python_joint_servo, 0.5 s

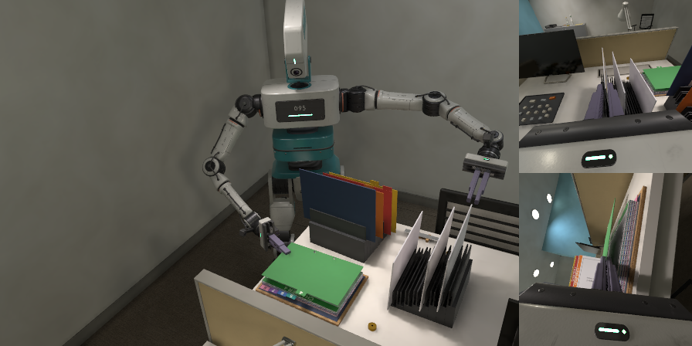R joints 34 33 -80 75 71 33 69, 588 -63 808, 80 60 0, 2 -3 -100, 1. L joints 93 75 -105 51 -12 53 -82, 616 563 1049, 81 -45 -38, -47 -88 5, 11. Torso joints 370. Base. Camera 1846 84 1891, -86 -14 -50, -11 99 -11
right.servo_j([0.602, 0.584, -1.388, 1.302, 1.234, 0.574, 1.196])
right.gripper.move(0.001)
left.servo_j([1.616, 1.314, -1.837, 0.892, -0.214, 0.928, -1.431])
left.gripper.move(0.011)
torso.move(0.370)
base.move(0.000, 0.000, 0.000)

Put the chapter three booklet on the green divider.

right.servo_j([0.594, 0.590, -1.373, 1.318, 1.253, 0.537, 1.143])
right.gripper.move(0.010)
left.servo_j([1.523, 1.220, -1.811, 0.818, -0.137, 0.897, -1.490])
left.gripper.move(0.000)
